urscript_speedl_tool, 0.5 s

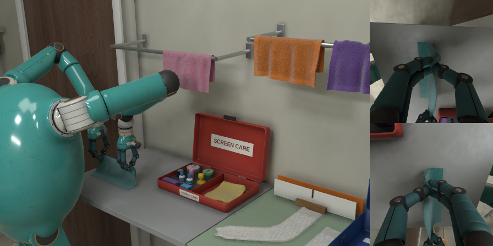R -258 763 1797, -1 100 0, -67 0 -74, 0, tips 0 -10 143, 12 2 146, -12 2 145. L -400 763 1932, 1 100 1, 68 -1 74, 0, tips 0 8 142, 12 -4 144, -12 -3 145. Base. Camera 846, -1 31 95, 100 4 0

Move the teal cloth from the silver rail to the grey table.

speedl(in_tool([-0.001, -0.055, 0.041, 0.00, 0.00, 0.00]), a=5) # right
rq_move(255) # right
set_thumb([0.000, 0.000, 0.000]) # right
set_index([0.000, 0.000, 0.000]) # right
set_middle([0.000, 0.000, 0.000]) # right
speedl(in_tool([0.000, 0.053, 0.044, 0.00, 0.00, 0.00]), a=5) # left
rq_move(254) # left
set_thumb([0.000, 0.000, 0.000]) # left
set_index([0.000, 0.000, 0.000]) # left
set_middle([0.000, 0.000, 0.000]) # left
set_base([0.000, 0.000, 0.000])
